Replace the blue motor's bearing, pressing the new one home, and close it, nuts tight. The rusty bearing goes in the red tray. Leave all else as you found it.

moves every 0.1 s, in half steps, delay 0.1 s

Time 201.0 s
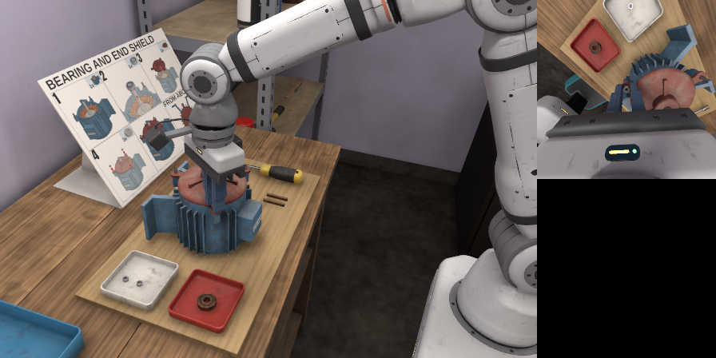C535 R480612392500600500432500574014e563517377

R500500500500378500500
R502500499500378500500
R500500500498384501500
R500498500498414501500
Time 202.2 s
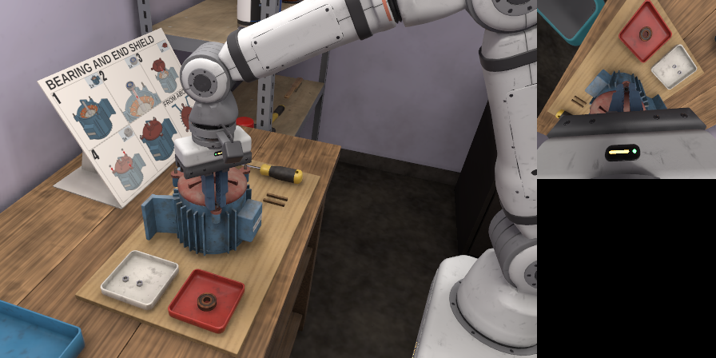C535 R480611392500600500413500451009e563516377

R500500500502562499500
R500500500502592499500
R500500500502610499500
R500500500500620500500
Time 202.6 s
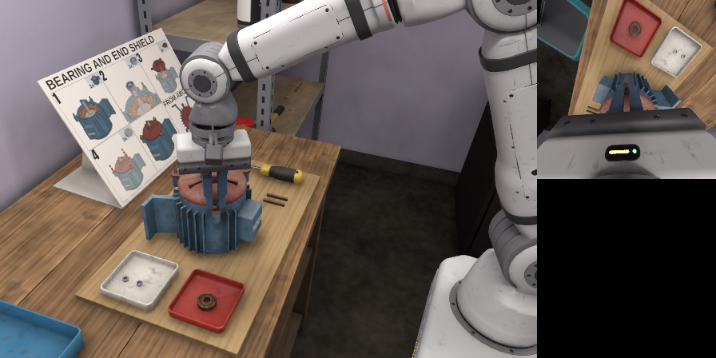C535 R480611392500600500401500488009e563516377

R500500500500622500500
R500500500502622499500
R500500500502622499500
R500500500502622499500
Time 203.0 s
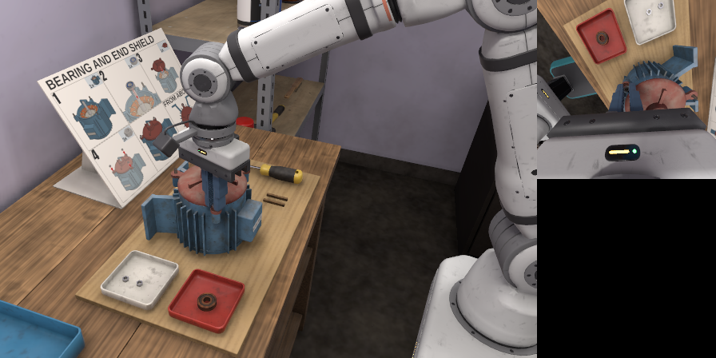C535 R480611392500600500427500568009e563516377

R500500500500622500500
R500500500500622500500
R500500500502622499500
R500500500502622499500
